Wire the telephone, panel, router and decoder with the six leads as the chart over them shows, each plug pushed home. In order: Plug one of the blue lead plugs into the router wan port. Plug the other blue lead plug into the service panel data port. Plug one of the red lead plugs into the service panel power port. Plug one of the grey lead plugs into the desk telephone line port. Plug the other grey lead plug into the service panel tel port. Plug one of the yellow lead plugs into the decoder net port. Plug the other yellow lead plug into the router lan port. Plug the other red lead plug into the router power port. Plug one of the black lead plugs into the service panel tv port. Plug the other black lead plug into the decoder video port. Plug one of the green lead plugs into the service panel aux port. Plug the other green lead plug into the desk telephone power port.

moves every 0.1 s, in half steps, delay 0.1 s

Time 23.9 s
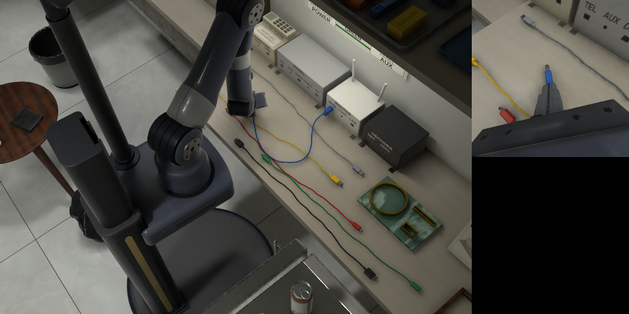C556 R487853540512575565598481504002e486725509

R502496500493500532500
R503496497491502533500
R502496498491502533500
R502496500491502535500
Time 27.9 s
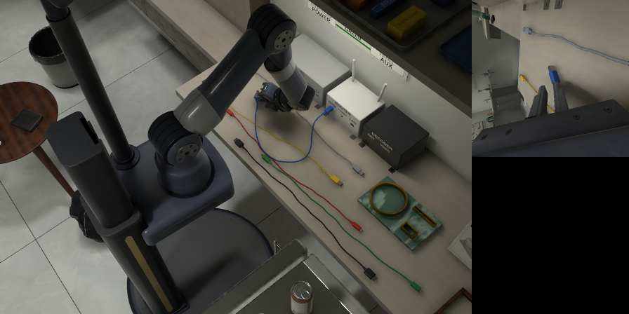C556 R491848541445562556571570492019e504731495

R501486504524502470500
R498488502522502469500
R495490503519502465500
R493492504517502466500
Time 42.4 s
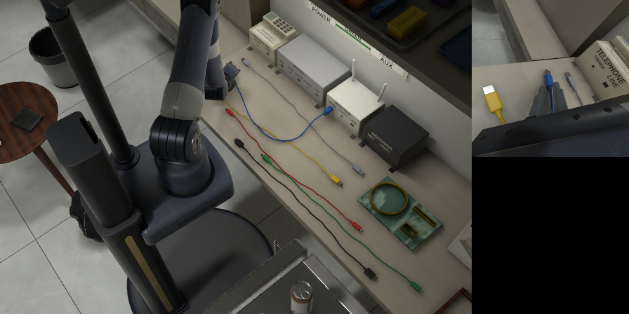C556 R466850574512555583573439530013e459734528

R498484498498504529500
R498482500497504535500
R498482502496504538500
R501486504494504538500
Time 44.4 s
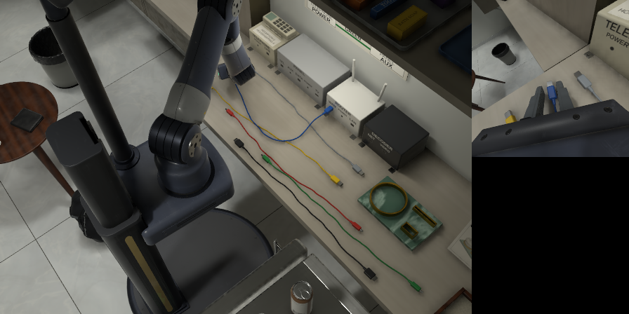C556 R465850581475563574595500532025e472730521

R500516498
R502508498
hold
R500498498
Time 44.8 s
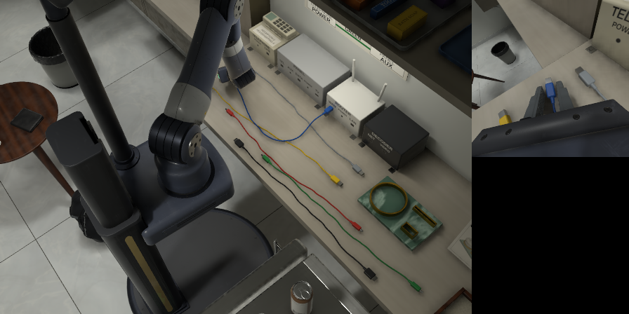C556 R465854581475563573595500532025e473733523

R500498498500500500475
hold
hold
hold
hold
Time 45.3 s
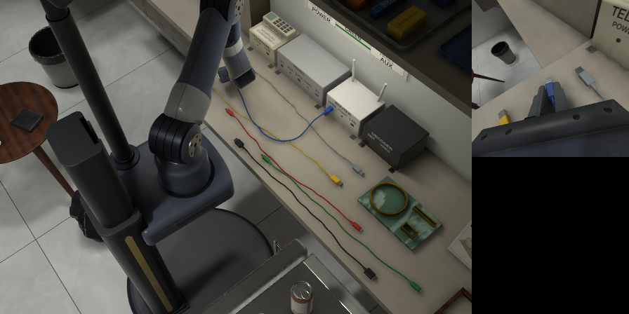C556 R465854581475563573595500532015e473734523

hold
R500486498
R500472498
R503452495500502500500
R508438490500508500500
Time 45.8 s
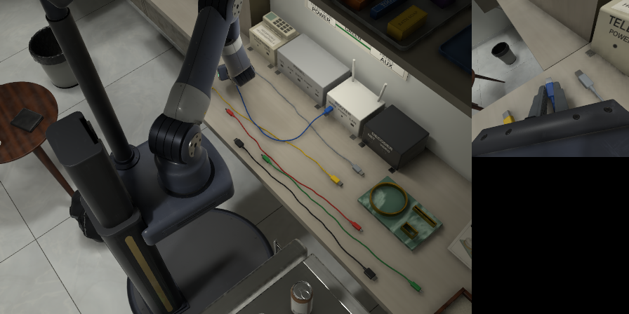C556 R465850581475563573595500532015e472731522

R521434483500520500500
R530444477500532500500
R536460470500538500500
R541472465500540500500
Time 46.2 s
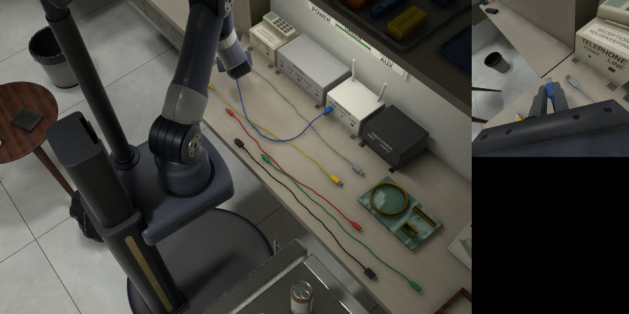C556 R470837577488563577599501515015e469719514

R547484461500538500500
R548490459500538500500
R548494459500540498500
R548496457500540498500
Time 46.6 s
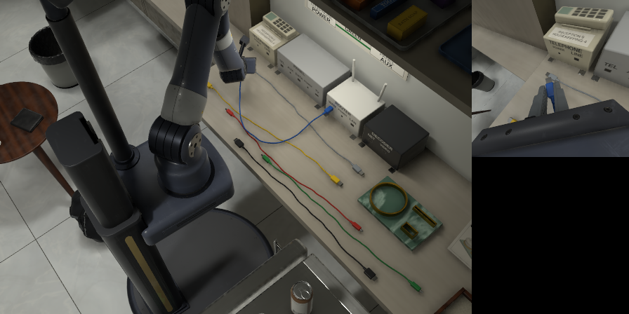C556 R480834569510563577599501486015e467714510

R548496457500540500500
R550496457500540500500
R548496457500538500500
R548496457500538500500
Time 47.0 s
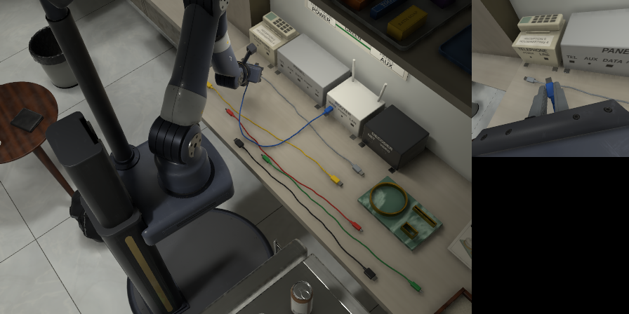C556 R491834560532563570591500458015e467713508

R548496457500540498500
R548496457500540498500
R550498459500538500500
R555500462500536500500
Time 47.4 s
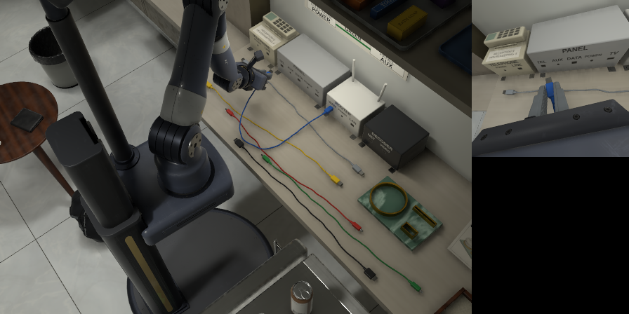C556 R501833551551563558575500434015e466712507

R558506473500528500500
R558510485500518500500
R544510497
R526506505
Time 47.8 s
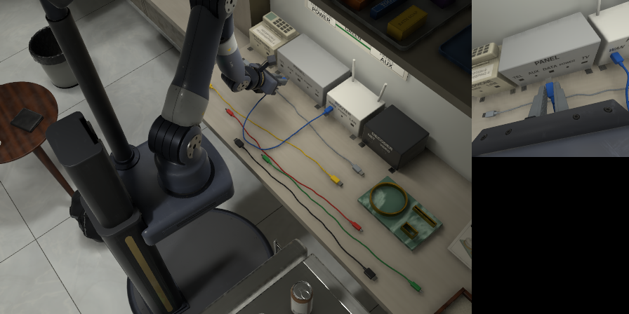C556 R513835546561564548562500421015e471713507

R509502504
hold
hold
R502506500
R502514502500502500500
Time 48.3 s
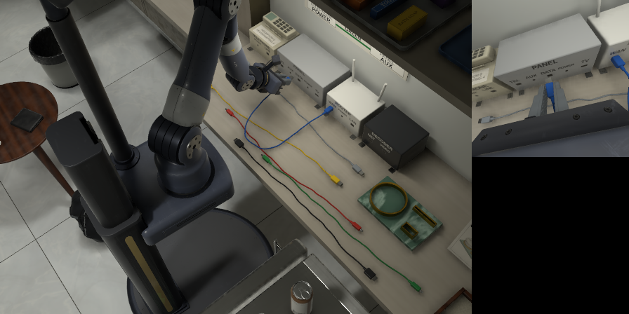C556 R515836547561564548562500421015e473715507

R507528505
R510536506
R517534511500502500500
R519526514
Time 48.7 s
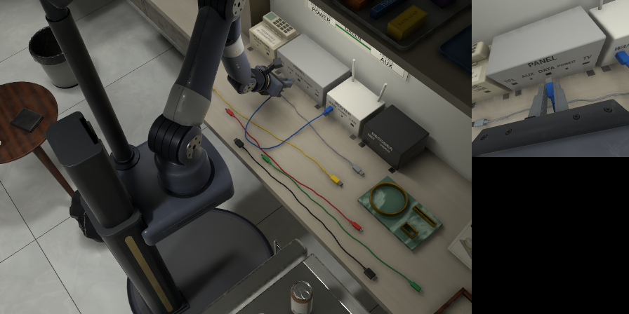C556 R517841548561564547561500421015e475720511

R515514511
R507504505
R505498503
R507498505
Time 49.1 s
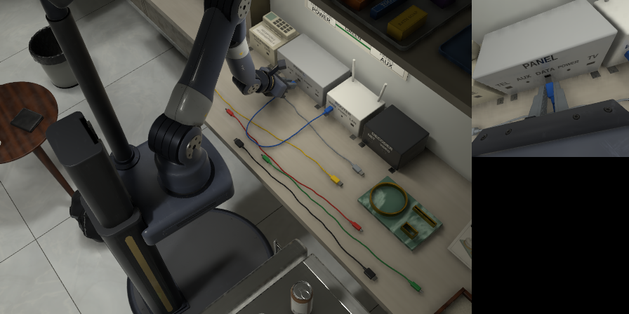C556 R520845551562564546560500420015e478724513

R510498506
R512498508
R512498508502500498500
R514498509
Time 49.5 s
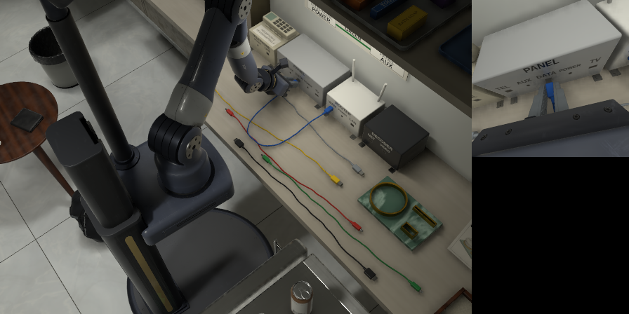C556 R522845552561564546560500420015e478724513

R516498509
R519498512
R522498516503500495500
R519498514505500495500
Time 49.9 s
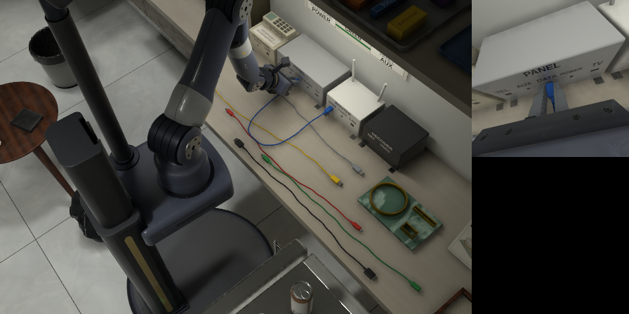C556 R524845553561564546561500420015e479724513

hold
hold
R514498509503500497500
R507498503502500500500
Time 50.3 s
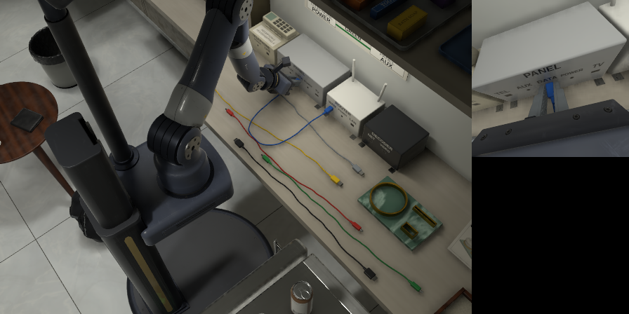C556 R524845554562563547561500421015e479725513

R502498500500500500500
R499498496
R499498496
R499498496500502500500
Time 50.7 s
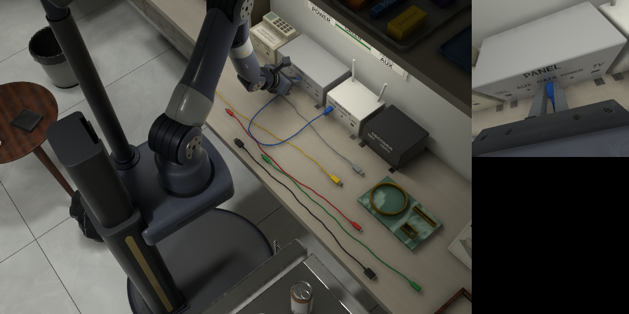C556 R524845553561564547561500421015e479724513

hold
hold
R499498496500500500510
hold
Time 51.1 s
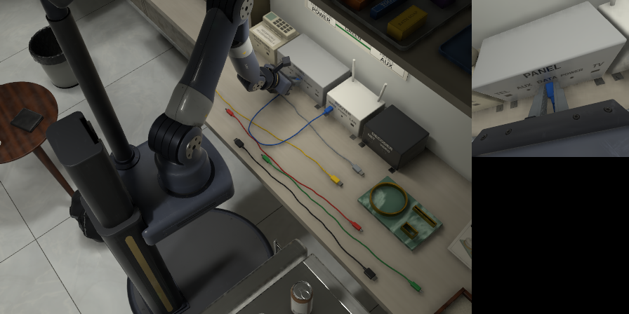C556 R524845553561564546560500420015e479724513

hold
hold
R498496498
R495486495
R488474490500498500500
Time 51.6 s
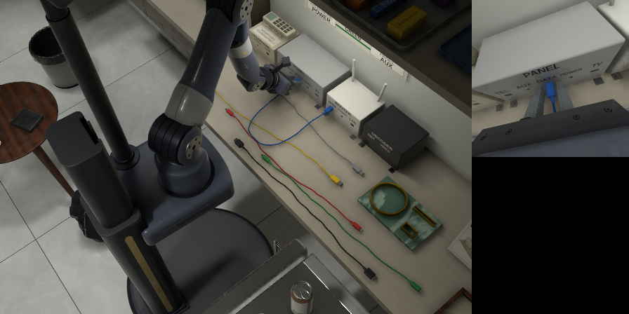C556 R523845553561564546560500420025e479724513

R476458485500492500500
R465448479500482500500
R463454479500472500500
R463470481500466500496
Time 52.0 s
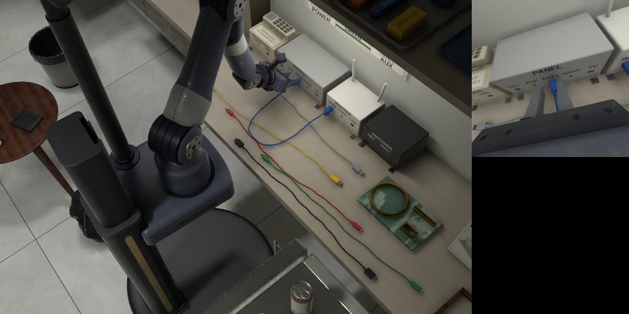C556 R518837551558564550566499425025e475716507

R462480484502462500500
R462484484502462500500
R459488482500460500500
R459492482500460502500
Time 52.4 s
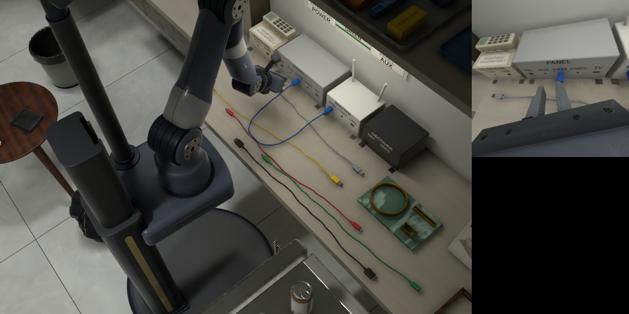C556 R510832547543563564583499445021e477711499

R459496480500460502500
R457496481500462500500
R455498481502460500500
R457500483502460500500
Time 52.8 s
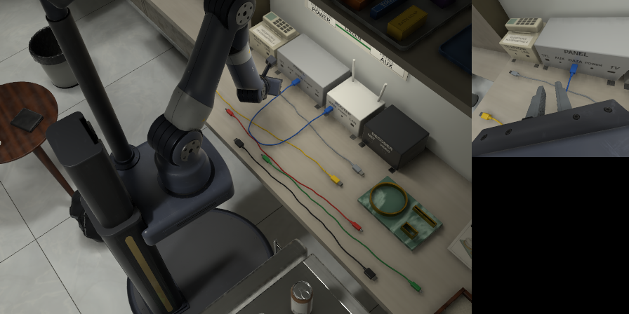C556 R501830543522564574596500471021e481709493

R457500481500460500500
R457498479500462500500
R459498478500462502500
R459500478500460502500
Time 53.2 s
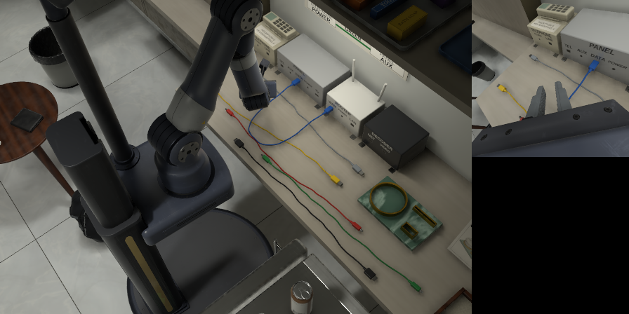C556 R492830539500563577600499500021e485709488

R457502479500460500500
R456502477500460500500
R456502477500462500500
R457506479500462500500
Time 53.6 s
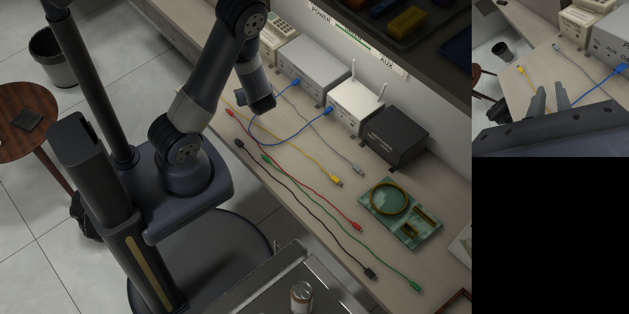C556 R482831535478563574596500529021e488709486

R457512479500460502500
R459520480500462502500
R462534484500468500500
R467546489500476500500
